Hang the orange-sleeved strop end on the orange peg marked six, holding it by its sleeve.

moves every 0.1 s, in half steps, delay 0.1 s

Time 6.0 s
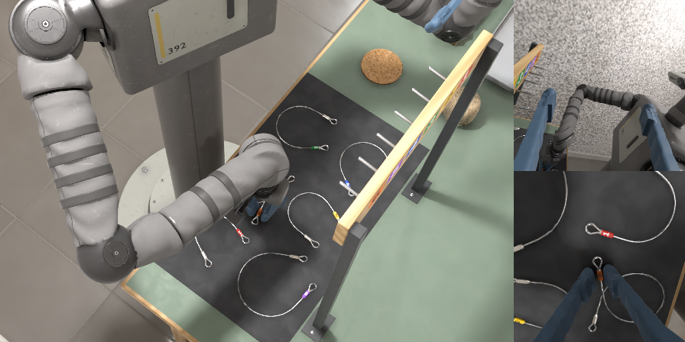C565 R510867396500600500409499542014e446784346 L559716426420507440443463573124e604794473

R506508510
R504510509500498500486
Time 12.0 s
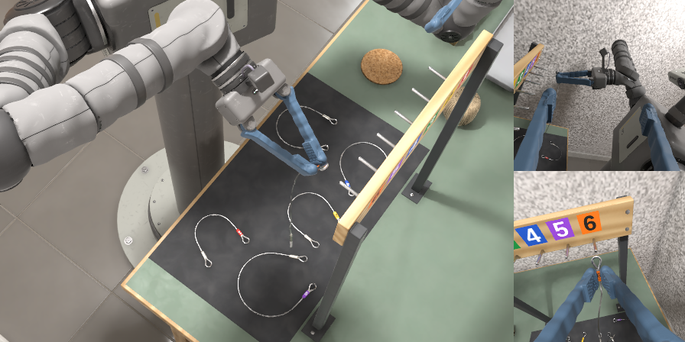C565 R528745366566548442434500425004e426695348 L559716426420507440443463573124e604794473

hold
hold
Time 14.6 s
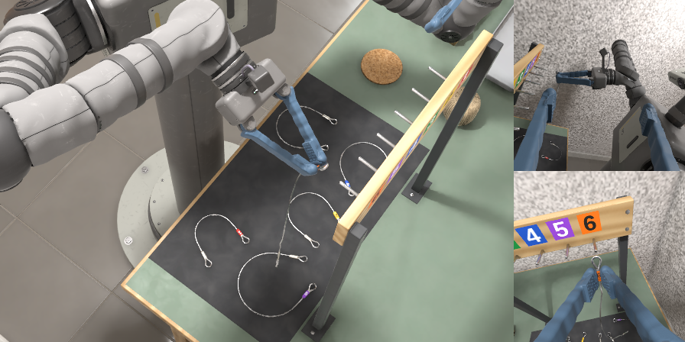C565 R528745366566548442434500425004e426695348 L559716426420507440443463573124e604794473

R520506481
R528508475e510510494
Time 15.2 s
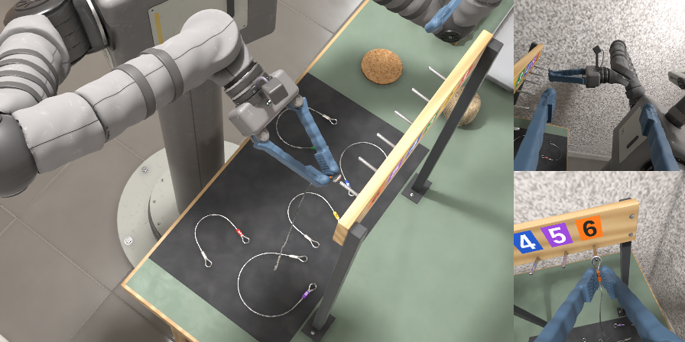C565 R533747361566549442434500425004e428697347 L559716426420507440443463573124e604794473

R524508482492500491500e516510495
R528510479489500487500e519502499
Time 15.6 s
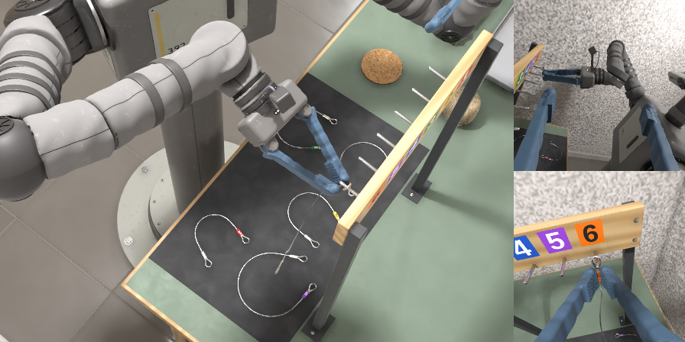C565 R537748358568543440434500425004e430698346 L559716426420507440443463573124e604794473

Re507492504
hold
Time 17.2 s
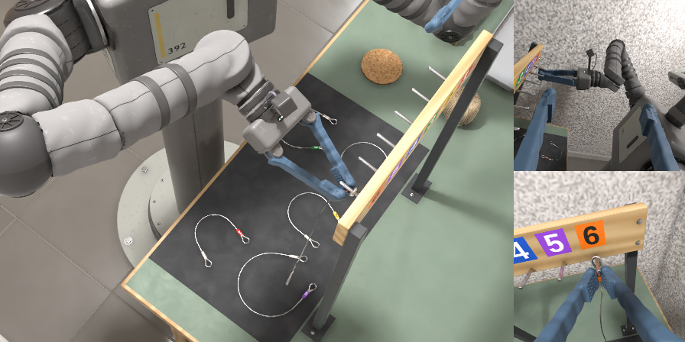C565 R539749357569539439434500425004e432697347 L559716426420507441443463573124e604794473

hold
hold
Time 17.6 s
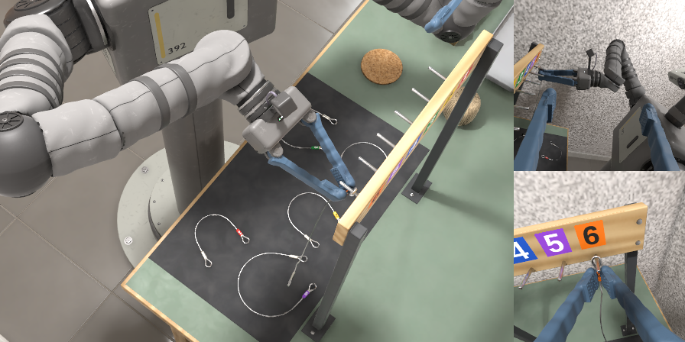C565 R539749357569539439434500425004e432697347 L559716426420507441443463573124e604794473

hold
hold
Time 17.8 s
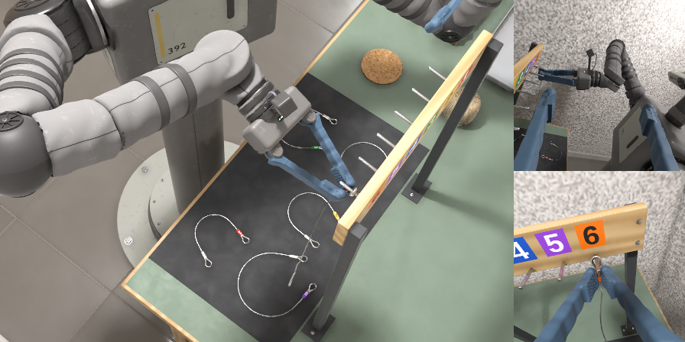C565 R539749357569539439434500425004e432697347 L559716426420507441443463573124e604794473

hold
hold
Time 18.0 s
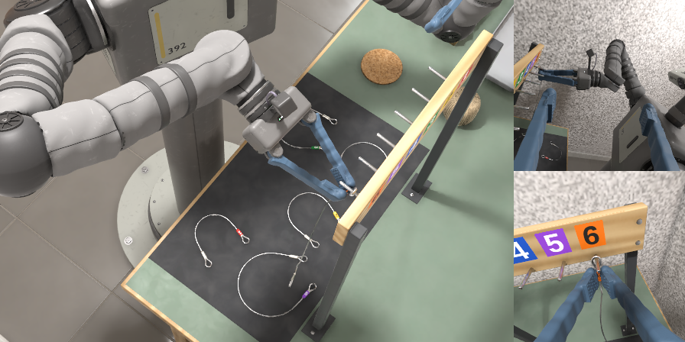C565 R539749357569539439434500425004e432697347 L559716426420507441443463573124e604794473

hold
hold
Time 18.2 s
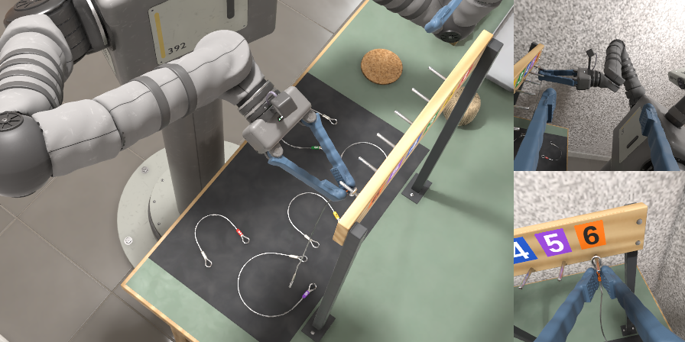C565 R539749357569539439434500425004e432697347 L559716426420507440443463573124e604794473

hold
hold
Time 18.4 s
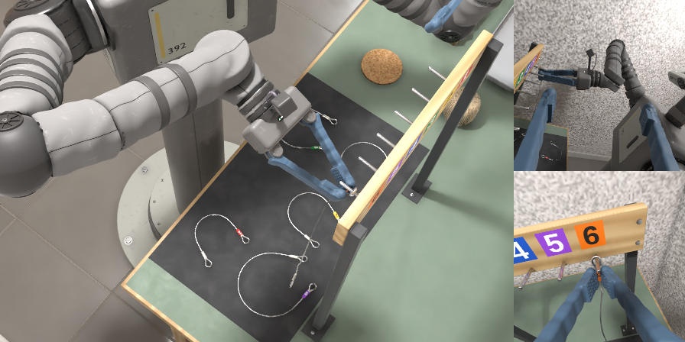C565 R539749357569539439434500425004e432697347 L559716426420507440443463573124e604794473

hold
hold
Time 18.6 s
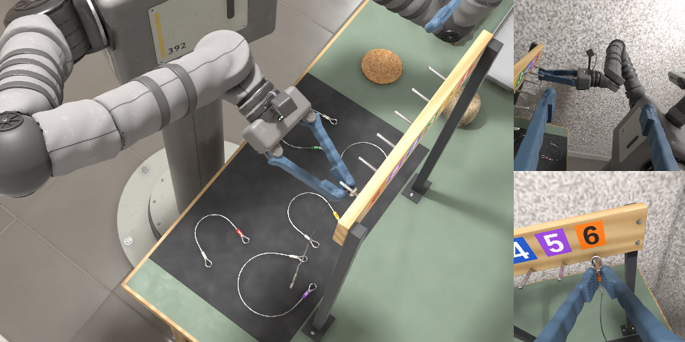C565 R539749357569539439434500425004e432697347 L559716426420507440443463573124e604794473

hold
hold
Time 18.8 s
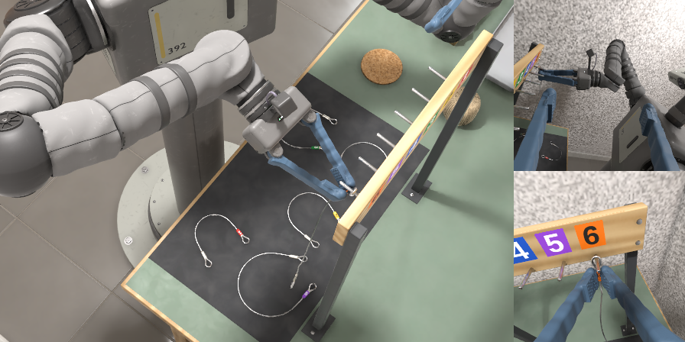C565 R539749357569539439434500425004e432697347 L559716426420507440443463573124e604794473

hold
hold
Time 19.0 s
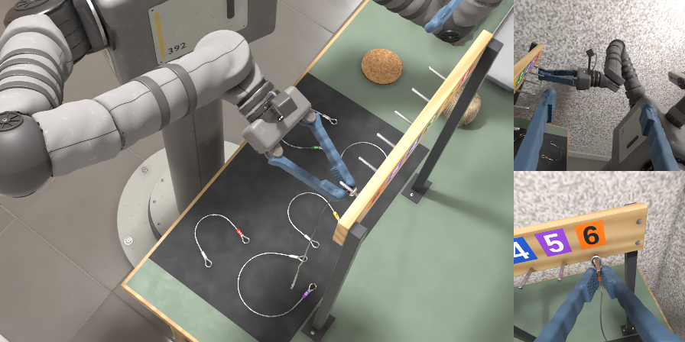C565 R539749357569539439434500425004e432697347 L559716426420507440443463573124e604794473

hold
hold
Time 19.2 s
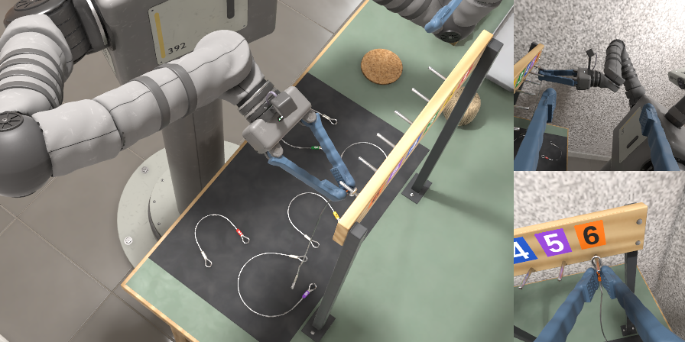C565 R539749357569539439434500425004e432697347 L559716426420507440443463573124e604794473

hold
R500500500500500500524
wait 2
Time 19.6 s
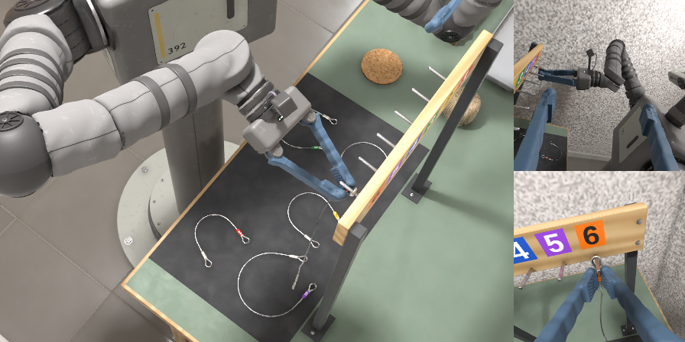C565 R539749357569539439434500425004e432697347 L559716426420507440443463573124e604794473

hold
hold
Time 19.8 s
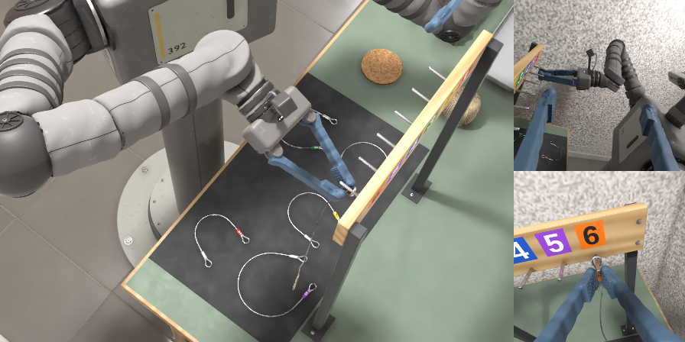C565 R539749357569539439434500425012e432697347 L559716426420507440443463573124e604794473

hold
R495498504500500500515
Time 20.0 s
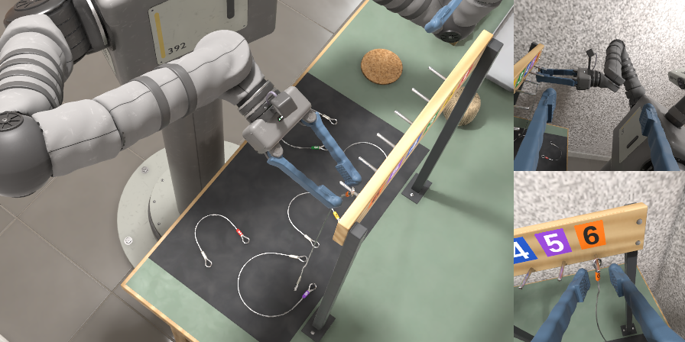C565 R539749357569539439434500425030e432697347 L559716426420507440443463573124e604794473

R487498511502500501500
R472494525507500508511
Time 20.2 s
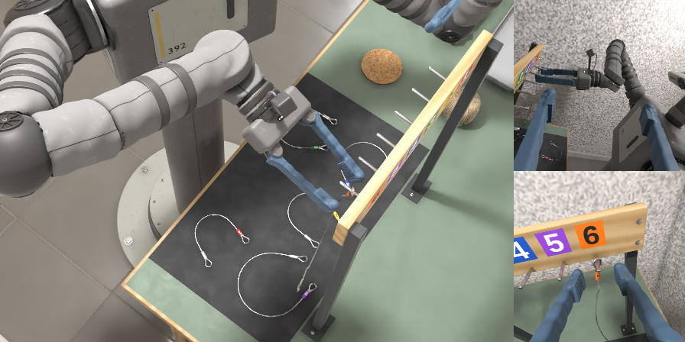C565 R539749357569539439434500425045e432697347 L559716426420507440443463573124e604794473

R454492541514500515500
R439488555521500523500
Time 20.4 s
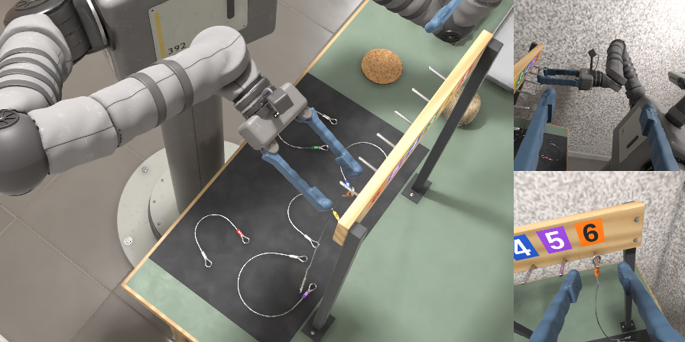C565 R536748359568541440434500425056e431696347 L559716426420507441443463573124e604794473

R426488566527500529500
R425488568528500532500e455470518
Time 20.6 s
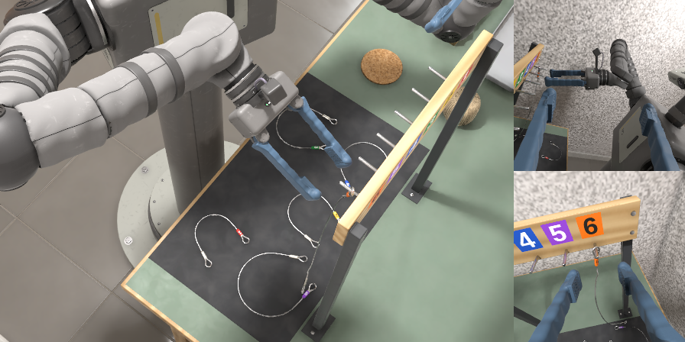C565 R532747363565549442434500425056e429695348 L559716426420507441443463573124e604794473

R431490564528498532500
R447492548522498526500
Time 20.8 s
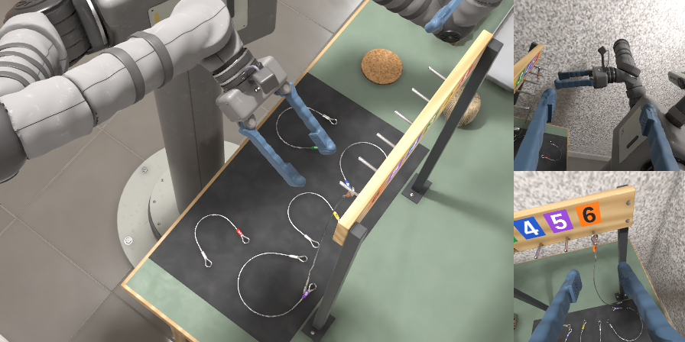C565 R526747368561558446434500425056e425693349 L559716426420507441443463573124e604794473

R467496530515500518500
R485498514508500509500
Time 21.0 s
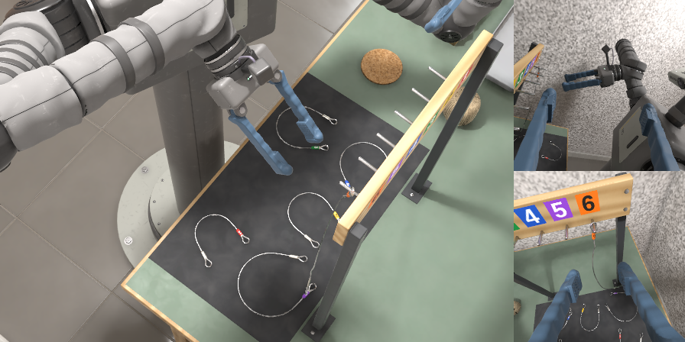C565 R521746372557565450434500425056e422691350 L559716426420507441443463573124e604794473

hold
hold
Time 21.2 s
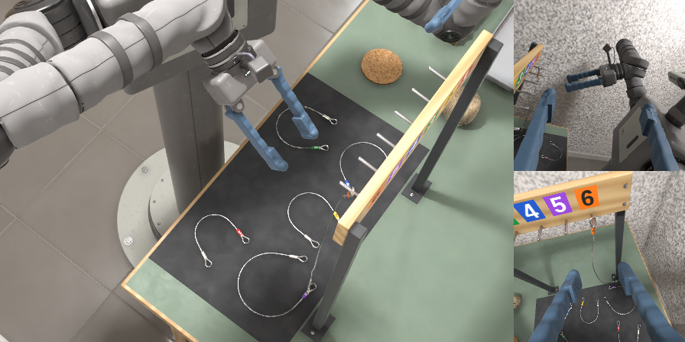C565 R520746373555568451434500425056e422690351 L559716426420507441443463573124e604794473

hold
hold
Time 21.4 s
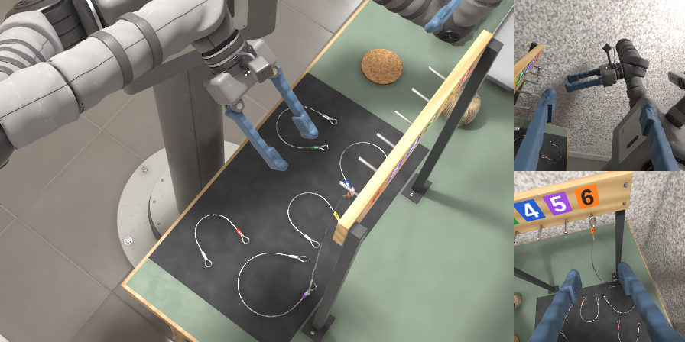C565 R520746373555568452434500425056e422690351 L559716426420507441443463573124e604794473

hold
hold
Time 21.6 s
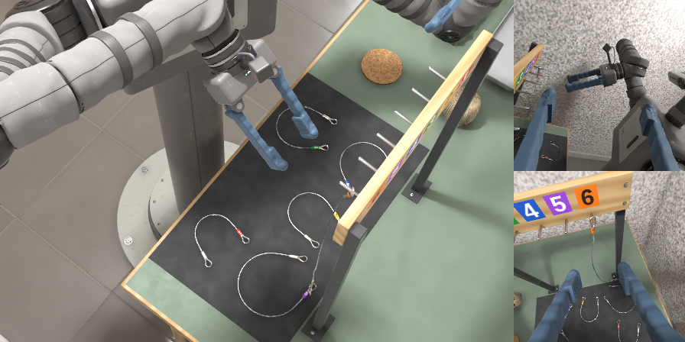C565 R520746373555568452434500425056e422690351 L559716426420507441443463573124e604794473

hold
hold
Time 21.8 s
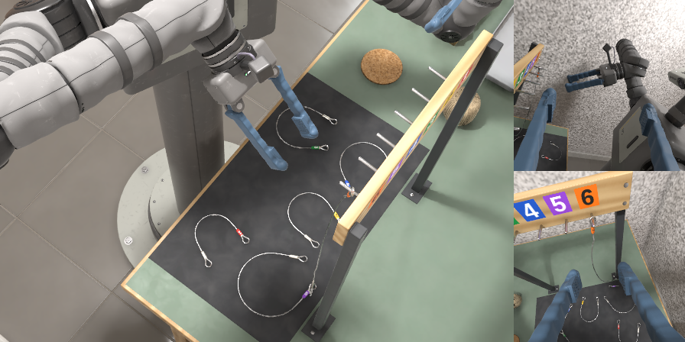C565 R520746373555568452434500425056e422690351 L559716426420507440443463573124e604794473

hold
hold
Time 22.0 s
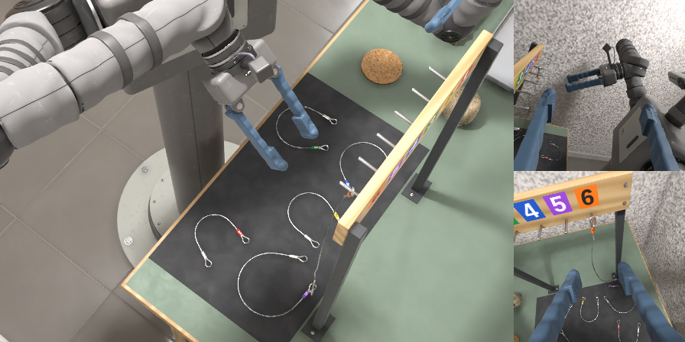C565 R520746373555568452434500425056e422690351 L559716426420507440443463573124e604794473

hold
hold
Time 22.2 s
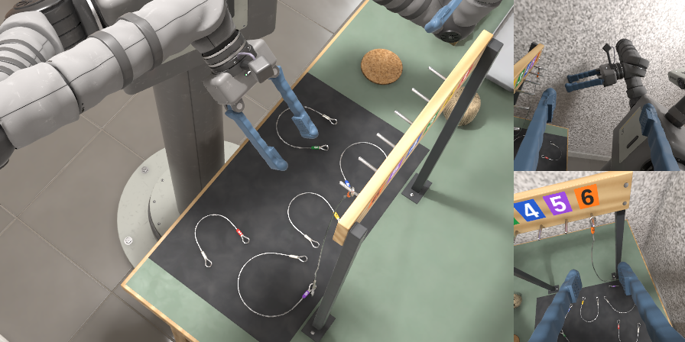C565 R520746373555568452434500425056e422690351 L559716426420507440443463573124e604794473

hold
hold
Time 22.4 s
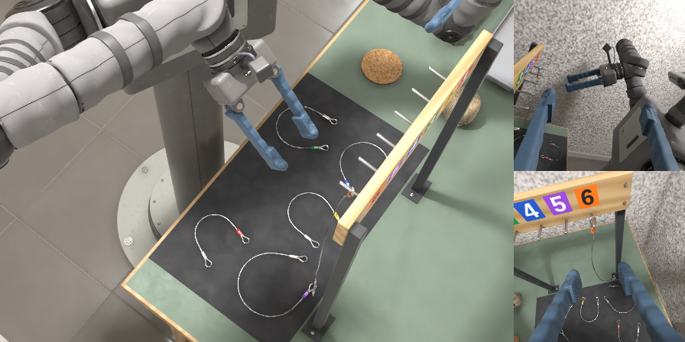C565 R520746373555568452434500425056e422690351 L559716426420507440443463573124e604794473

hold
hold
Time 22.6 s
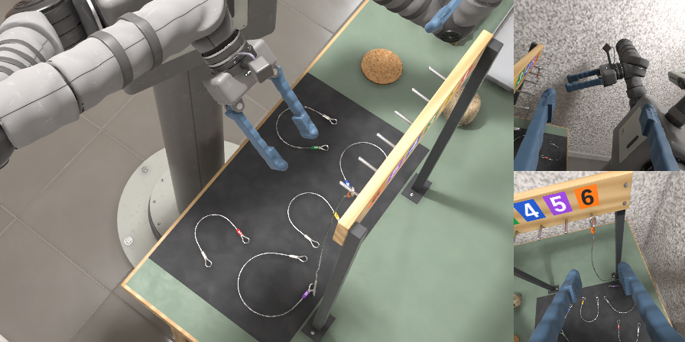C565 R520746373555568452434500425056e422690351 L559716426420507440443463573124e604794473

hold
hold
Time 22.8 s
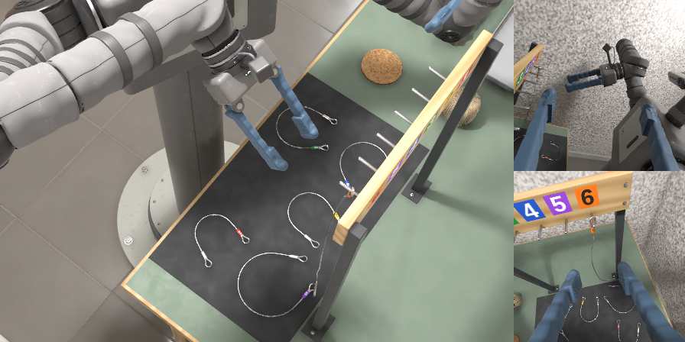C565 R520746373555568452434500425056e422690351 L559716426420507440443463573124e604794473

hold
hold
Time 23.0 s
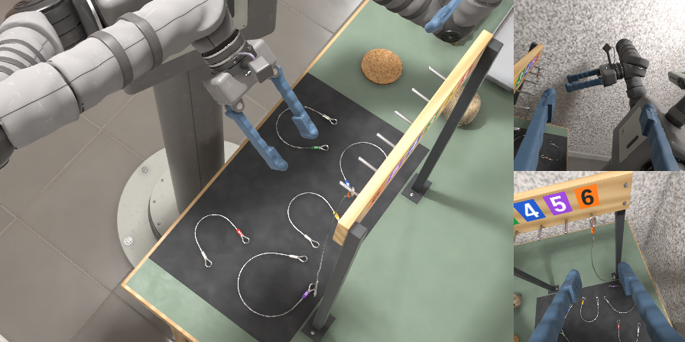C565 R520746373555568452434500425056e422690351 L559716426420507440443463573124e604794473

done
